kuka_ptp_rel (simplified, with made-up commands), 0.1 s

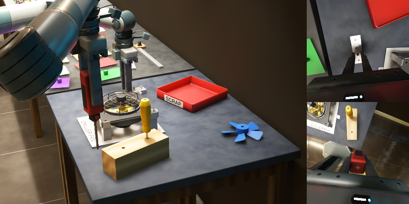R joints 145 67 -115 134 -57 95 -125, 368 -332 277, 1 0 -100, 17 -99 0, 42. L joints 84 41 -87 99 85 -90 65, 621 231 35, 0 0 -100, 12 -99 0, 23. Torso joints 600. Base. Camera 139 -1435 777, 30 86 -42, 94 -35 -3

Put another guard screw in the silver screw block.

R: GRIP(31.4)
L: PTP_REL {A1 0.69, A2 0.06, A3 0.36, A4 0.18, A5 0.65, A6 -0.73, A7 0.08}
